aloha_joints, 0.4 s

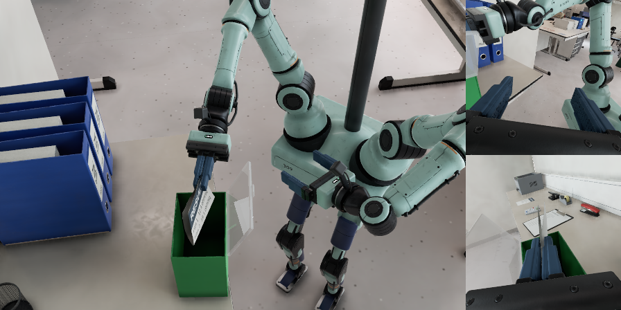R joints 66 4 76 119 140 14 11, 503 -107 274, 87 43 -23, 44 -90 -1, 6. L joints 47 17 53 108 44 79 66, 311 42 249, -25 -95 -20, -97 26 0, 92. Torso joints 341. Camera 1009 385 1154, -52 -41 -75, -60 80 -2
[0.816, 0.299, 0.922, 1.887, 0.774, 1.378, 1.152, 0.97, 1.145, 0.075, 1.326, 2.079, 2.443, 0.248, 0.200, 0.06, 0.341]

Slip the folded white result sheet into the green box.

[0.815, 0.300, 0.923, 1.887, 0.774, 1.378, 1.152, 0.97, 1.035, 0.214, 1.262, 2.110, 2.483, 0.196, 0.074, 0.00, 0.341]
